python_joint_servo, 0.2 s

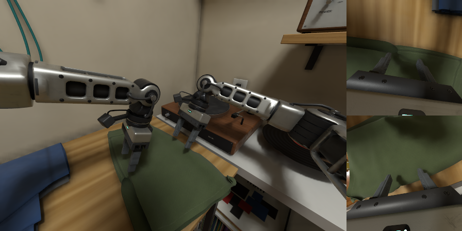R joints 83 42 -73 83 -72 90 -64, 486 -146 842, -13 45 -88, 96 28 0, 69. L joints 114 2 -116 78 -63 93 172, 435 40 843, -9 34 -94, 96 28 0, 68. Torso joints 245. Base. Head -14 29. Camera 128 -22 1145, 85 -22 -48, -25 -97 0
right.servo_j([1.440, 0.726, -1.273, 1.448, -1.250, 1.562, -1.117])
right.gripper.move(0.069)
left.servo_j([1.998, 0.036, -2.027, 1.366, -1.094, 1.630, 3.009])
left.gripper.move(0.068)
torso.move(0.245)
base.move(0.000, 0.000, 0.000)
head.move(-0.249, 0.499)

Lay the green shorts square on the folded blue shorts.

right.servo_j([1.409, 0.726, -1.286, 1.449, -1.271, 1.530, -1.137])
left.servo_j([2.009, 0.013, -2.099, 1.384, -1.055, 1.556, 3.009])
left.gripper.move(0.071)
